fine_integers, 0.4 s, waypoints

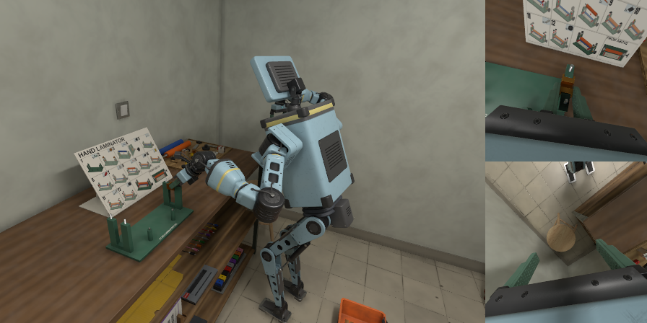R 386 -333 221, 1 0 -100, 17 99 1, 110. L 332 583 132, 68 19 -71, 27 -96 0, 24. Base. Camera -516 1241 719, 55 -73 -41, -79 -62 5
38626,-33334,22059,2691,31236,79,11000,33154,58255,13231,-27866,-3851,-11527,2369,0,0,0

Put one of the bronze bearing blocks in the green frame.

38629,-33345,22060,2691,31235,80,11000,33059,58219,8576,-27848,-3852,-11551,0,1,-12,0
